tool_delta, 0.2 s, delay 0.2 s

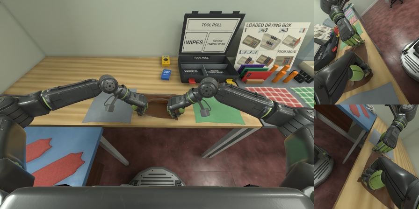R 85 489 305, -2 100 0, -100 -2 8, 0, tips 16 36 123, 21 47 124, 5 43 123, -13 47 122, -28 49 109. L -83 488 321, 3 100 0, -100 2 -3, 0, tips 13 -48 123, 22 -49 125, 4 -47 125, -12 -47 122, -28 -49 110. Base. Head 0 52. Camera 504, 0 79 61, 100 0 0

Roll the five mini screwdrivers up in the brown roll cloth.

R494502477t504536481i497478488m501493495r500500500l500500500 L495499478500500500500t508464477i496523488m501512494r500500500l500499500 B500500500
